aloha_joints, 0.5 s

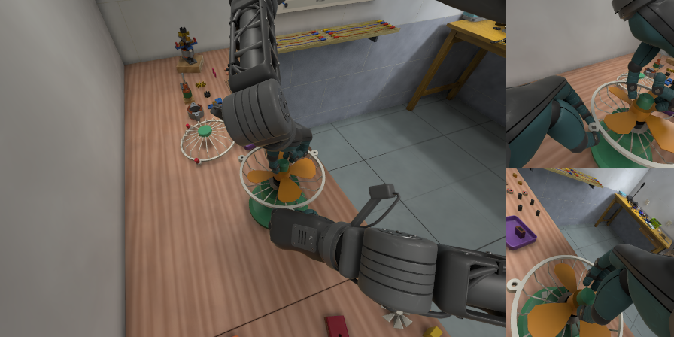R joints 69 6 -95 75 96 -105 -136, 395 -3 178, 0 0 -100, -88 -48 0, 32, tips 15 24 124, 24 71 125, 6 70 125, -10 40 66. L joints 5 41 -31 106 73 -47 6, 426 101 146, -28 -58 -77, -90 44 0, 5, tips 15 -32 124, 16 -59 125, 7 -45 63, -10 -43 56. Torso joints 485. Base. Camera 568 296 560, -21 -61 -76, -94 34 -1
[0.090, 0.709, -0.541, 1.847, 1.276, -0.813, 0.112, 0.05, 0.015, -0.032, 0.124, 0.016, -0.059, 0.125, 0.007, -0.045, 0.063, -0.010, -0.043, 0.056, 1.204, 0.109, -1.667, 1.305, 1.682, -1.833, -2.381, 0.33, 0.015, 0.024, 0.124, 0.024, 0.071, 0.125, 0.006, 0.070, 0.125, -0.010, 0.040, 0.066, 0.485, 0.000, 0.000, 0.000]

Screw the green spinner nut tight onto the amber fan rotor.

[0.089, 0.710, -0.541, 1.848, 1.275, -0.812, 0.112, 0.00, 0.016, -0.039, 0.122, 0.017, -0.051, 0.123, 0.007, -0.045, 0.063, -0.010, -0.042, 0.057, 1.209, 0.113, -1.677, 1.303, 1.698, -1.815, -2.363, 0.19, 0.015, 0.031, 0.124, 0.024, 0.061, 0.126, 0.006, 0.062, 0.125, -0.010, 0.040, 0.066, 0.485, 0.000, 0.000, 0.000]
